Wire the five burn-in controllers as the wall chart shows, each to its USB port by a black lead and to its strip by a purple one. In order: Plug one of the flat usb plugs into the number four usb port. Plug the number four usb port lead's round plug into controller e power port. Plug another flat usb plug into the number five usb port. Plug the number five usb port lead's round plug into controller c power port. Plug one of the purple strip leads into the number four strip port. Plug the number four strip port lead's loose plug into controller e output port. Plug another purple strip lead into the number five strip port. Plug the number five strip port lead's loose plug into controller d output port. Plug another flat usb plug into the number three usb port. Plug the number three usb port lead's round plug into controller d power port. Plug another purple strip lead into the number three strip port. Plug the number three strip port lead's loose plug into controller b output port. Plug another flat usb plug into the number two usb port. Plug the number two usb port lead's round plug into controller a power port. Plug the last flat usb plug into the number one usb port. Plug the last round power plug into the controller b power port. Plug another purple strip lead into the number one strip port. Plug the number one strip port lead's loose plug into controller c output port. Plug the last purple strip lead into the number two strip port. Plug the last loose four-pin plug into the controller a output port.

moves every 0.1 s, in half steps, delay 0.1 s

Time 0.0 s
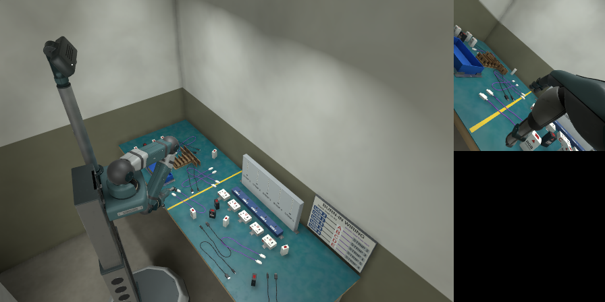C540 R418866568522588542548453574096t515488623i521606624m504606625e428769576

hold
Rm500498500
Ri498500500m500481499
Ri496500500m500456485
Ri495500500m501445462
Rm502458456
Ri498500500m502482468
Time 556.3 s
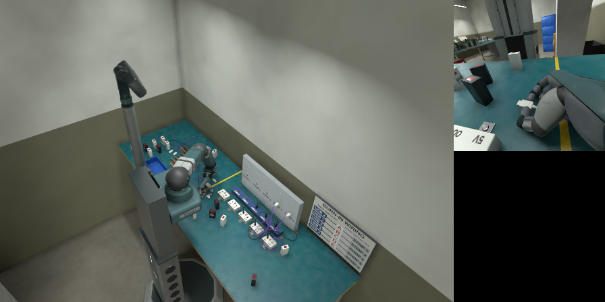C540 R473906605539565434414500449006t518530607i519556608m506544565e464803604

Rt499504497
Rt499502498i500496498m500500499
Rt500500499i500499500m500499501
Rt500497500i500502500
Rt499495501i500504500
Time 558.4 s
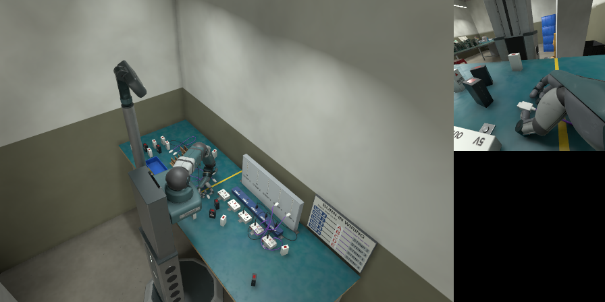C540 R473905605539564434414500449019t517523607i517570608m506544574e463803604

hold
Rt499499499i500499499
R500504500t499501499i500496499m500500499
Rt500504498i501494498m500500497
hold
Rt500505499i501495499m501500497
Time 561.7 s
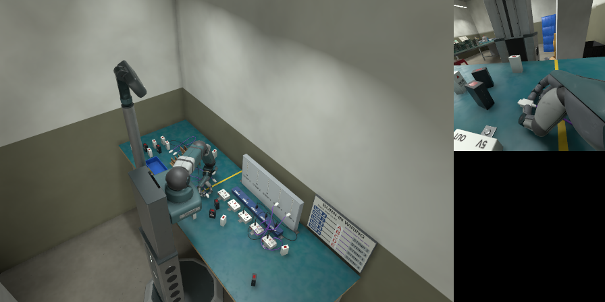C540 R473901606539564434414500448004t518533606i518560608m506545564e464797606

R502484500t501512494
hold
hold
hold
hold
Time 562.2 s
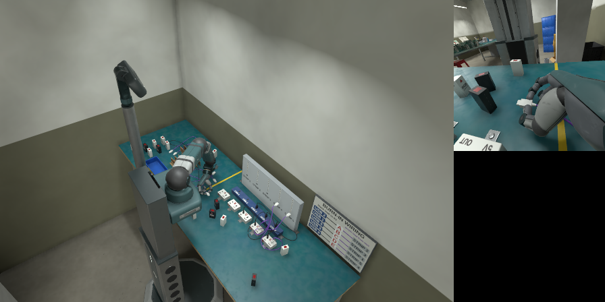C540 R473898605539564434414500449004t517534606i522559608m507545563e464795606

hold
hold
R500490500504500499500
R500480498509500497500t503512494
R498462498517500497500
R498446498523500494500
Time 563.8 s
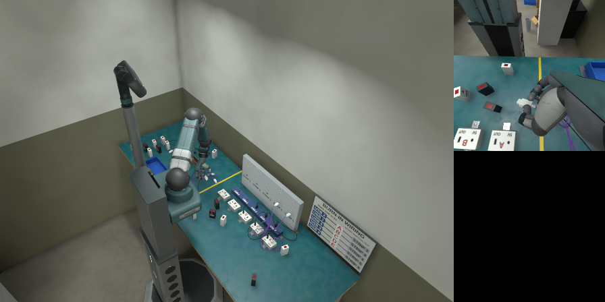C540 R472862612552575459415547477004t518534607i518560608m507545563e459737597

R495460532511530482500t503520488i504481487m500501498
R495460532511530482500t503516491i503484490m500501497
R495460532511530484500t503512493i503487492m500500499
R495460532511532484500
R493460529512532486500
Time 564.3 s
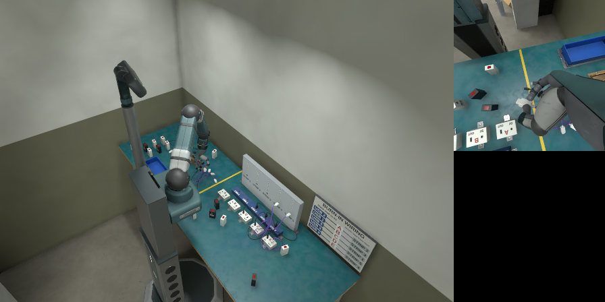C540 R470853620552571453420560502004t519533606i521559608m507546561e457731593

R493460529512532486500
R493460529512532488500
R493460531512532488500t501512494m500500501
R493460531512532490500
R491460531512532490500
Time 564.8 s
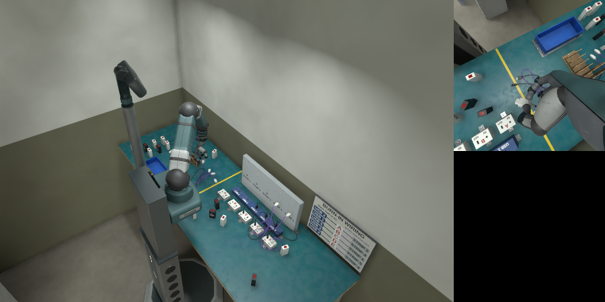C540 R468841628544571445434567534004t519533606i523559608m507546562e455723588

R491460529514534490500
R491458529513534492500
R493458529513534492500
R491458531513534494500
R491460529513534494500
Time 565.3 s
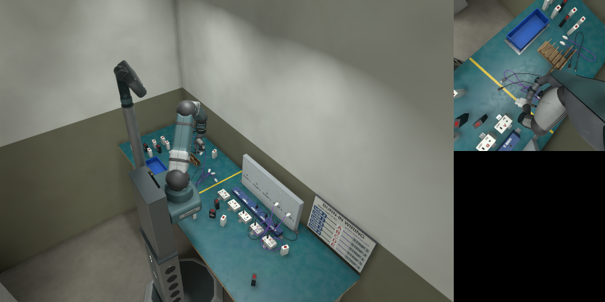C540 R465831636532575442454566560004t519533606i523559608m507546562e453718583

R490460527513534496500
R492458523513534496500
R495458519515534496500
R498458514514534498500
R499458506512534498500
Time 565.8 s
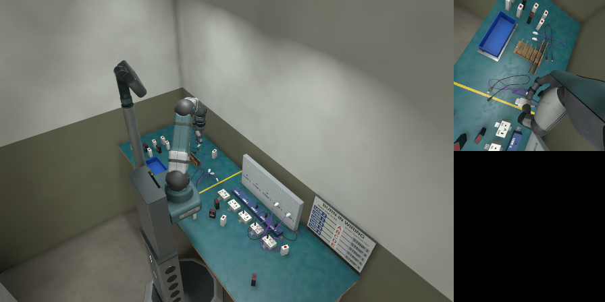C540 R462820642517581444478559578004t519533606i523559608m507546562e452713576

R502458500512534500500t502512494i498487491
R502458498512534500500
R502458498512534500500
R502458498514534502500t502513493i502488493
R505458497514534502500
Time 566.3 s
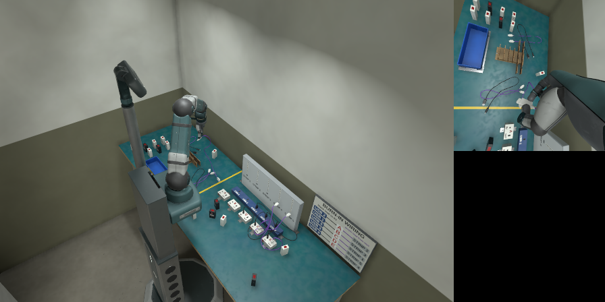C540 R462809643500587451504549587005t520533607i518559608m507546562e451706567

R505458497514534502500
R503460496513534504500
R502458498513534504500
R503458496513534506500
R505458497513534506500
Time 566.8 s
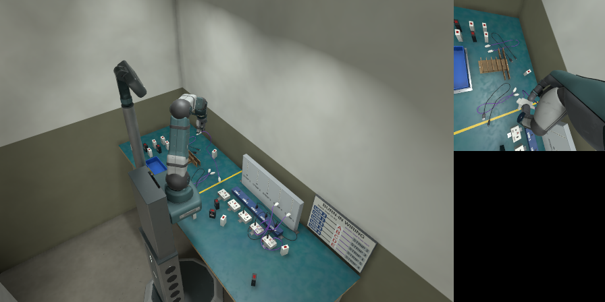C540 R462798643483592465531538587005t520533607i518559608m507546562e450701556

R505458495513534506500
R505458497513532506500
R503458496515532507500
R503458496515532509500
R503458494515532509500
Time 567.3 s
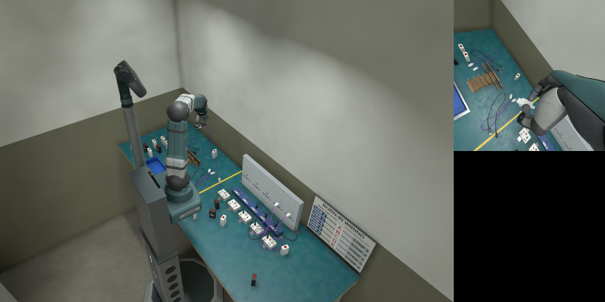C540 R462787642469594485554530579005t520533606i518559608m507546562e448697545

R503460494514532511500
R503458496514532511500
R503458496516532511500
R503458494516530511500t500513493
R501458494516530513500
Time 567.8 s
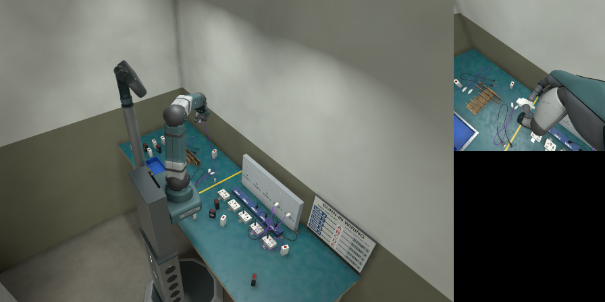C540 R463776642459591509572526564005t520533606i518559608m507546562e446695534

R501458494516530513500
R503458496516528513500
R503454496512524512500
R501446496509518510500
R500438498507510505500
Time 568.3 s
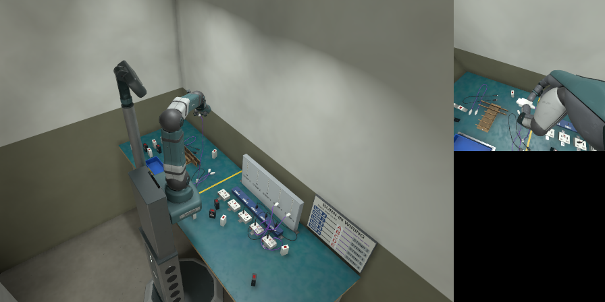C540 R463764642454583530582527550005t520533606i518559608m507546562e444695525

R502434498504506503500
R508434499502504500500
R518440499500504500500
R537452494502510500500
R560466490502514498500
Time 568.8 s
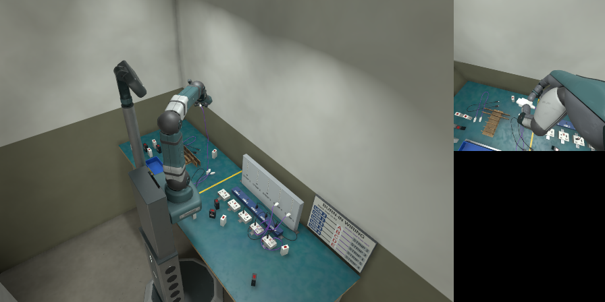C540 R467748641455582535585527545005t520533606i518559608m507546562e443695521

R584482481504520499500
R600494474504524499500t500514492i503486491
R607500467504526499500t500517490i503484489
R610500461505526497500t501520488i504482487
R609500453505526497500t501522486i503479485
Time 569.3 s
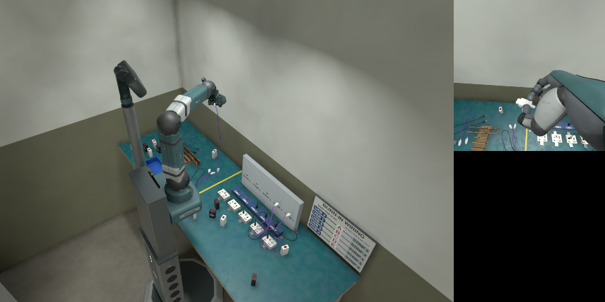C540 R491746635465581547593525527004t519533606i520559608m507546562e442695521

R606500449505528497500t502524484i503477483
R605500442503528496500t503527482i505475481
R602500438503526496500
R600500433503526494500t503527481
R597502429503528494500
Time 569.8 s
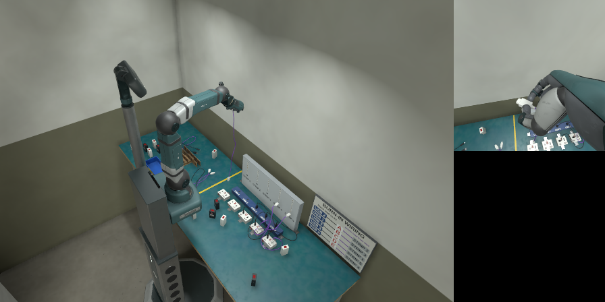C540 R516745622479580556597522505004t519533607i518559608m507546562e441695521

R594502422503528496500
R590500420503528494500
R585500415503526494500
R579502412501526494500
R576502407501526496500
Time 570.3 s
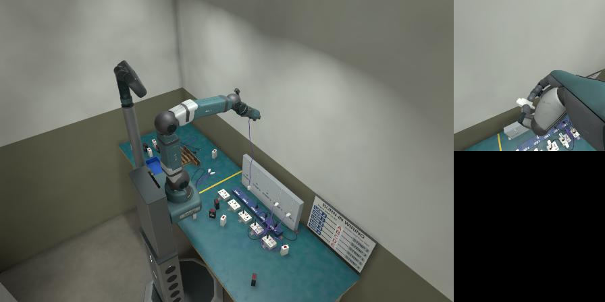C540 R538745602496579562597519483004t519533607i518559608m507546562e439695521

R570502410501526496500
R545502438501518496500
R519500473
R506500491t502525481i506477481
Rt501522485i505480485m500500499
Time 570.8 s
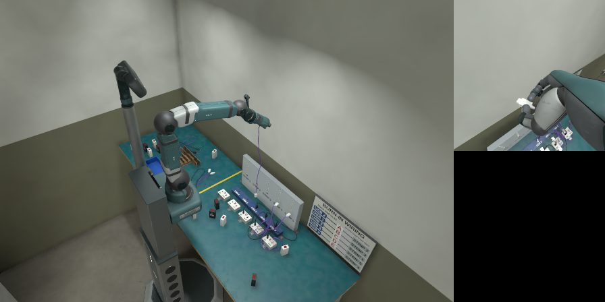C540 R548745591505578562594517471004t519533607i518559608m507546562e439695522

Rt500518488i504483488m500501498
Rt499514491i503486491
Rt499513492i503488492m500499500
R500502498m500499501
hold
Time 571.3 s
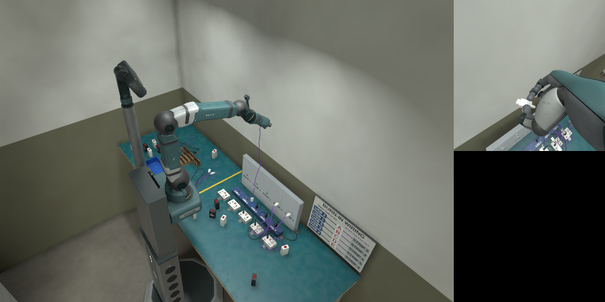C540 R548745590505578562594517471004t518533606i521559609m507545561e439695522

hold
hold
hold
R524498463500510498500
R547498425503520496500
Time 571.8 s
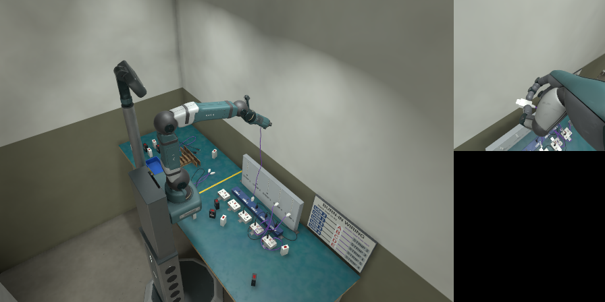C540 R550745587507578562594516469004t517534606i522559609m507545561e439695522

R554500404503526496500
R550500397501526496500t503515492i499485490m500500501
R546500392501526496500t504518490i500483488
R543500389501526494500t504520487i501480485
R537500387501528494500t505523485i503478484
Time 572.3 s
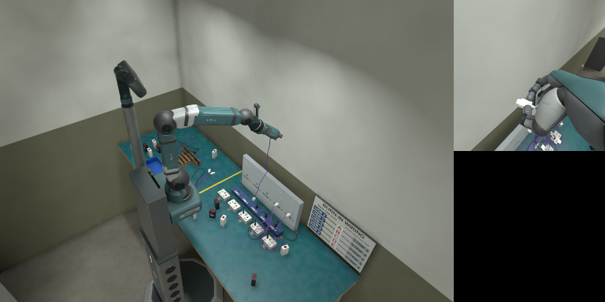C540 R563745562524576560584514448004t517533607i519559609m507545562e438695523

R531500386501526496500t505526482i505476481
R526500383499526496500t505527480i506475480
R522500382499526494500
R516500381499526494500
R510500380499526496500
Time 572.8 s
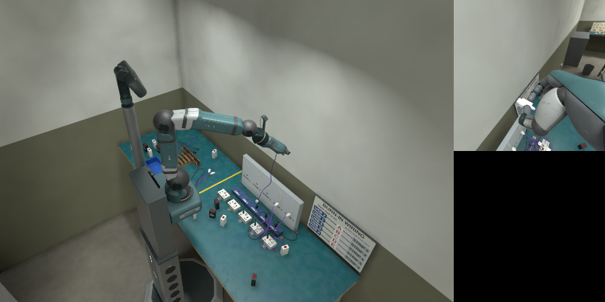C540 R569745534541575553571511430004t518533607i518559609m507545562e438695525

R503500381499526496500
R500500380499528494500
R494500379499528494500
R487500380497526495500
R481500383497526495500
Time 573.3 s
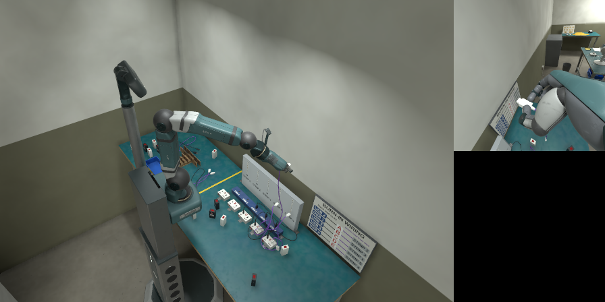C540 R569745505555573541553508416004t518533607i518559609m507545562e438695526

R477500383497526495500
R471498384497526495500
R466500385498526498500
R462500386499526496500
R457500390497526495500
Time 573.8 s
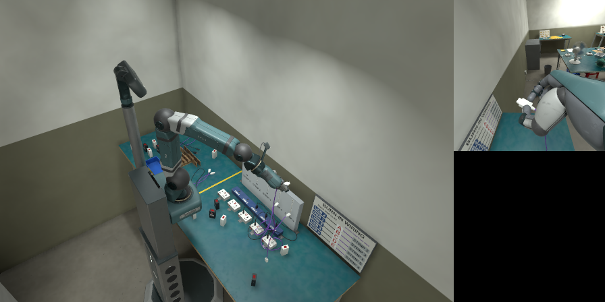C540 R564745479564571528535506407004t518533608i518559609m507545562e438695527

R449500390497526495500
R445498394497526495500
R440498397496526497500
R437500400496526497500
R440500411496524497500
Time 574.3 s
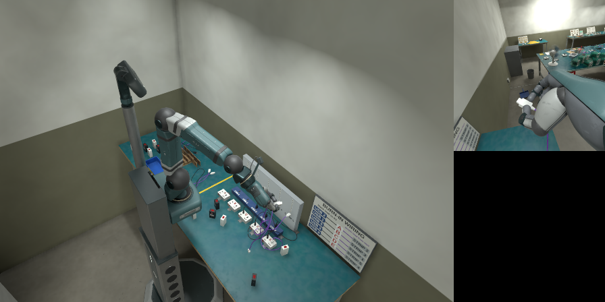C540 R550745450572569509511502401004t518533608i518559609m507545562e439695529

R445500426496520497500
R458500446496514499500
R471500465498510500500
R483500481t504526480i506477482
R491500490t503523484i505480486m500500499
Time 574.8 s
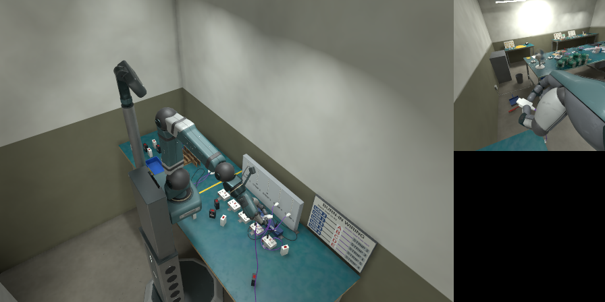C540 R541745438573568500500501400004t518533607i518559609m507545562e440695529

Rt503519487i504483489m500501498
Rt502515490i503487491
Rt502513491i503488492m499500500
Rm500499501
hold
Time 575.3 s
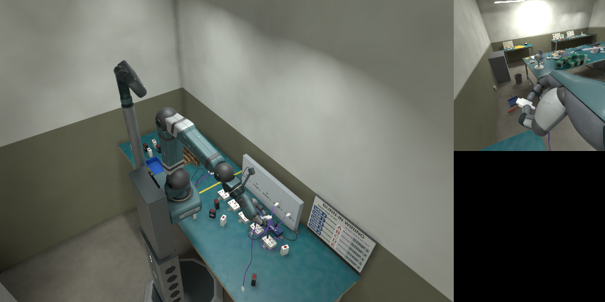C540 R540745438573568500499500400004t518533607i520559609m506546561e440695529

hold
R498500502
hold
hold
hold
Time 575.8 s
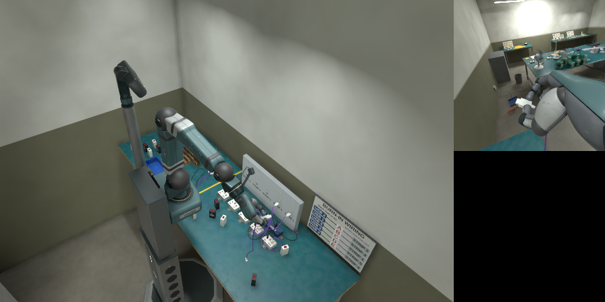C540 R540745438573568500499500400004t518534606i522559609m506545561e439695529

hold
B499500502
B495500508
B488500518
B481499530
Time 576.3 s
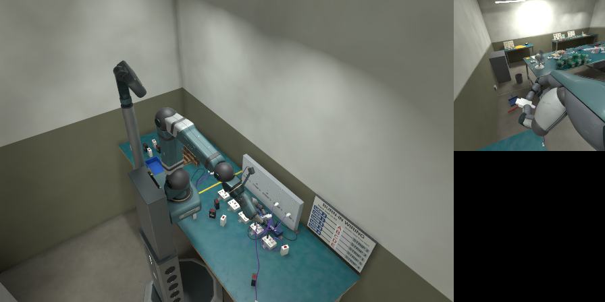C540 R541745439573568501502500400004t518534606i522559609m506545561e437695528

R496498497 B474499541
R500498500 B468499550
B462498558
Rt503513493i499487492m500500501 B457497567
R498500500 B453497573
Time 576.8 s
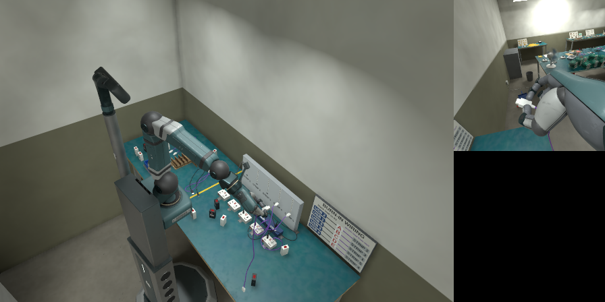C540 R540745451571568516521500402004t518534606i520559609m506545562e421695518

B450497576
B448496579
B447496582
B448496581
B448496580
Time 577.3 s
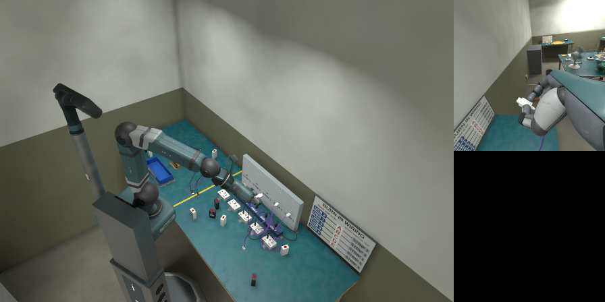C540 R533745467564568536548500412004t519533606i518559609m506545562e401695497

B450496578
B453496572
B457497565
B462497557
B467498550
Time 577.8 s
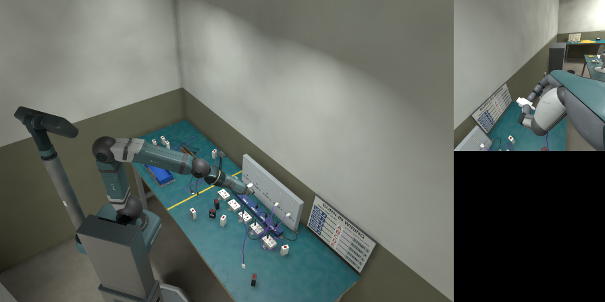C540 R524745479553568551569500428004t519533606i518559609m506545562e388695475

R502500502 B473498540
R502500500 B480499529
B488499519
B495499509
R502500502 B502499506
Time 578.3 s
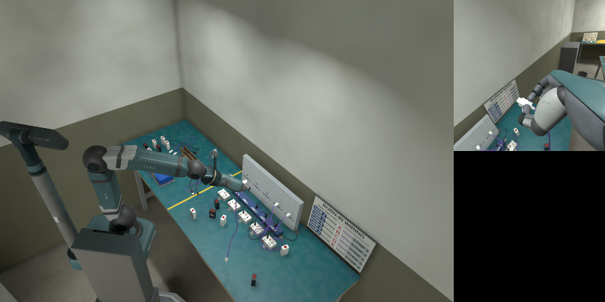C540 R520745482548568556576500435004t519533606i518559609m506545562e385695465

B510499509
B519500517
R499502504 B528500525
R499502506 B536501531
R499500504t501513493 B543501536
